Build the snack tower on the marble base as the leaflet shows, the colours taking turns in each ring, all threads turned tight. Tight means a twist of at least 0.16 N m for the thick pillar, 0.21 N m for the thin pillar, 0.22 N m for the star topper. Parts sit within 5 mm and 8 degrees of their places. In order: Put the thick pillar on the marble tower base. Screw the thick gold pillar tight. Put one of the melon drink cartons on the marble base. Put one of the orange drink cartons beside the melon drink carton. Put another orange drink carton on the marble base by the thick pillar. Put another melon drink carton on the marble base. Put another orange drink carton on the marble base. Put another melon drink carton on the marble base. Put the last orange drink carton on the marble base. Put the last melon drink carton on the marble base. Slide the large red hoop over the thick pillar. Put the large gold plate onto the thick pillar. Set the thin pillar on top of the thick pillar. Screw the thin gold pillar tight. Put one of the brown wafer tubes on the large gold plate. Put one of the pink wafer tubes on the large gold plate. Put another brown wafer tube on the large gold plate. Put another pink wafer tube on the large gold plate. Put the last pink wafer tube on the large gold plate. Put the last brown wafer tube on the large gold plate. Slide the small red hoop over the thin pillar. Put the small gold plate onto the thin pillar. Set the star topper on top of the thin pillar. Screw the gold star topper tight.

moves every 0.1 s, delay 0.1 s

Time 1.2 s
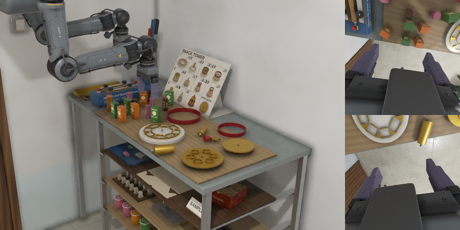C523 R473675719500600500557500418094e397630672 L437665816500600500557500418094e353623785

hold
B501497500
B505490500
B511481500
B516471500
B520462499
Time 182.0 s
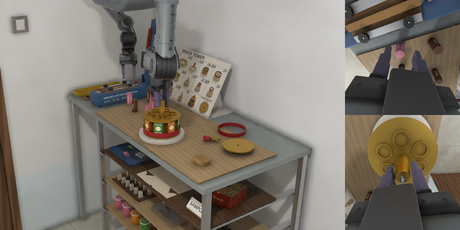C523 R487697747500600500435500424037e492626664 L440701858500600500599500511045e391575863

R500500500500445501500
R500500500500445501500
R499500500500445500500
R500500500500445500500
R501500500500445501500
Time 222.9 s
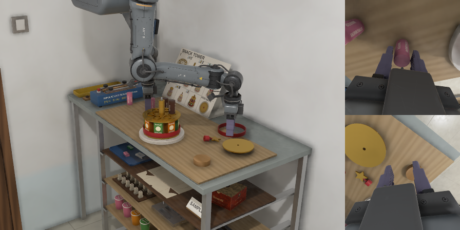C523 R558701681500600500478500402042e471630674 L469724800500600500508500400039e437595834

L500500501500500500497
Le504498500
L500500500500500500497
hold
L500500499500500500497
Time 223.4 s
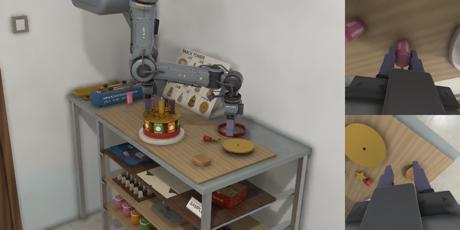C523 R558701682500600500478500402042e471630674 L469724800500600500508500400031e438594834

hold
L500500500500500500497
hold
hold
L500490500
L500478498
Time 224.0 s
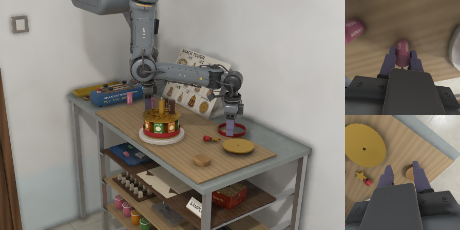C523 R558701681500600500478500402042e471630674 L469724800500600500508500400029e438594834

L502463492
L502452482e501478514
L504452469e510482506
L505458458e518492496
L506464449e525500487
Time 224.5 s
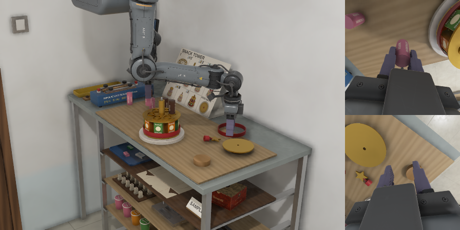C523 R558701682500600500478500402042e471630674 L470701789500600500508500400029e439585840

L506468447e530505480
L506470446e534506474
L506470447e536505469
L506473451500499500500e534504467
L505477457
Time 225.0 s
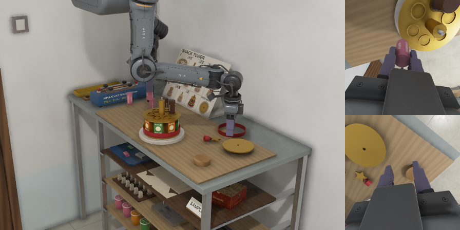C523 R558701681500600500478500402042e471630674 L473683760500600500508500400029e455586829

L503484467
L503490477e520495479
L502497487e516492486
L501502494e510493492
L499504498500500501500
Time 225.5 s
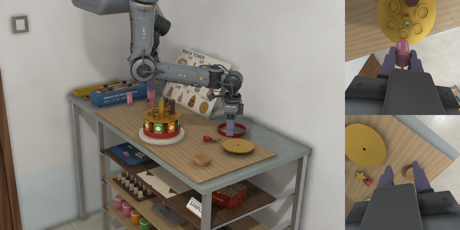C523 R558701681500600500478500402042e471630674 L475677747500600500509500400029e467585816

L500503499
L500502500
hold
hold
L501509501
L501518501
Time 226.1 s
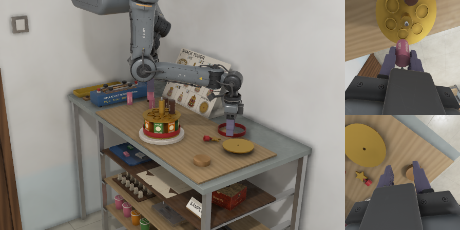C523 R558701682500600500478500402042e471630674 L475679746499600500509500400029e468585815

L500526500
L500531500
L500528500e489517497
L501521500e486517499
L500515500
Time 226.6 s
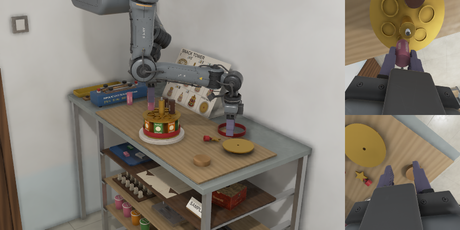C523 R558701681500600500478500402042e471630674 L475692746499600500509500400029e464592813

L500510500
L500506500
L500504500
L500501500500500499500
hold
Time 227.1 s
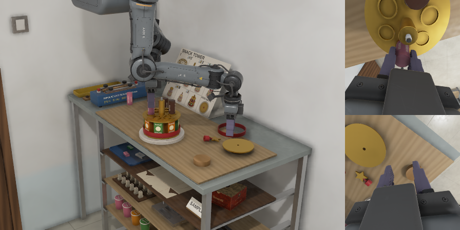C523 R558701682500600500478500402042e471630674 L475698746499600500509500400029e461596812

hold
L501501500500500500508
hold
hold
hold
hold
